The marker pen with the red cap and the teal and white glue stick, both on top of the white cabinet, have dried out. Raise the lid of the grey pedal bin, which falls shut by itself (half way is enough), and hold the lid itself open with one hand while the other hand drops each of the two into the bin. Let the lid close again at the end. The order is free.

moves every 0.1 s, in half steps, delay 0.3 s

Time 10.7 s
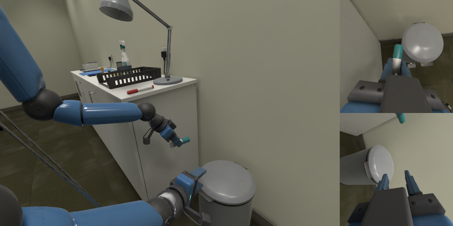C522 R514611361559530575526405517046e446535273 L498607410551583525534507406023e397534367

R500538500e499540498 L500538500e500540500
R500538500e499540498 L500538500e500540500
R500540500e500540500 L499540498e500540500
R499542498e500540500 L499540498e500540500
R500538500e500540500 L500538500e500540500
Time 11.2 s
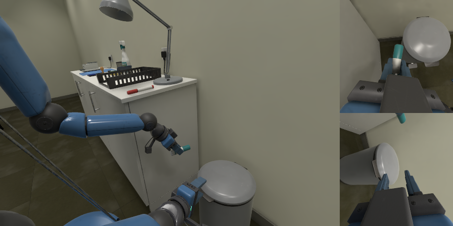C522 R514622361559530575526405517046e446546273 L498618410551583525534507406023e397545367

R500536500e499540498 L500536500e500540500
R498534501e496540495 L500534500e499540498
R498528501e492540490 L500528500e497542499
R500520500e494530492 L500520500e497530499
R499514498e499516498 L500514500e500516500
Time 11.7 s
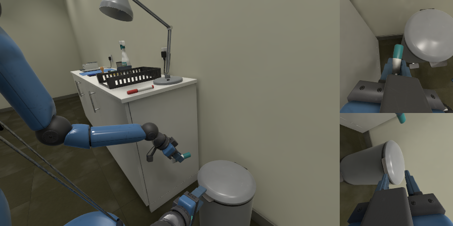C522 R514633361559530575526405517046e446558273 L498629410550583525534507406023e397556367

R500508500e501506502 L500508500e500506500
hold
hold
hold
R505506507
